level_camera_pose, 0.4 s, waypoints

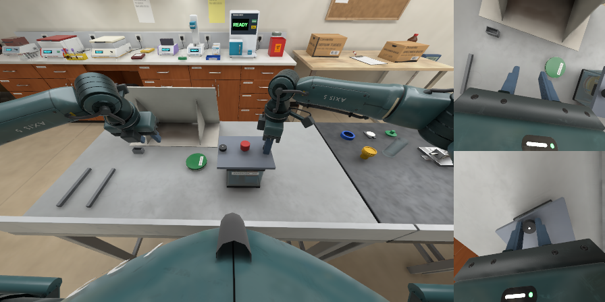R 137 358 370, -1 100 0, -26 0 -97, 25. L -247 318 368, -2 90 43, 100 0 5, 40. Base. Camera 497, 0 71 70, 100 0 0
R534590342499600500474500403025 L438580342498590543600500505040 B500500500

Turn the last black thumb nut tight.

R534590342500600499493499400040
